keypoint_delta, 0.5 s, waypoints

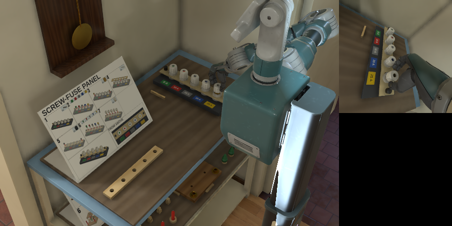R 202 1201 1501, 1 100 0, -46 0 89, 41, tips 14 18 124, 23 74 125, 7 75 125, -10 39 63, -21 39 58. Base. Camera 1309, 0 67 74, 100 0 0

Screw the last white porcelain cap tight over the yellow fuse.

R502499500522499529476499471t501501500i500501501m500500500r500501503l501499502 B500500500
